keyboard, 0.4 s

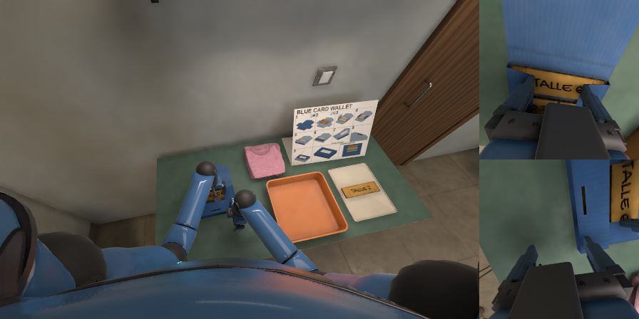R -22 849 242, -18 98 1, -22 -5 97, 93. L -125 862 363, 0 100 1, 97 0 23, 94. Base. Camera 889, 0 84 54, 100 0 0

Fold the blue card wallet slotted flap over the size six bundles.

R> d1 s6 L> r25 w5 e3 x40
